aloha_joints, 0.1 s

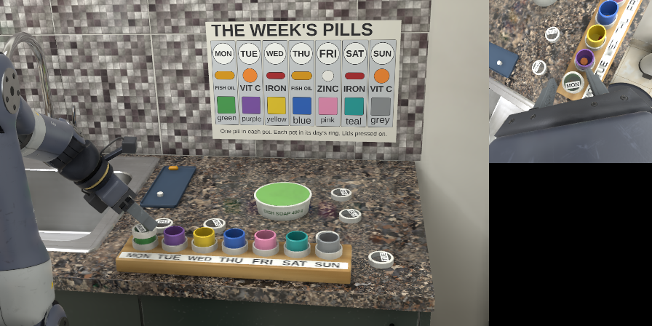R joints -11 5 112 -42 50 -98, 435 -44 947, 41 -44 -80, -74 -68 0, 59. Torso joints 383. Base. Camera -657 -502 1535, 90 21 -39, 21 -98 -4
[-0.185, 0.086, 1.949, -0.725, 0.869, -1.714, 0.54, 0.383, 0.000, 0.000, 0.000]

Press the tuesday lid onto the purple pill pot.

[-0.112, 0.043, 1.859, -0.599, 0.953, -1.901, 0.54, 0.383, 0.000, 0.000, 0.000]
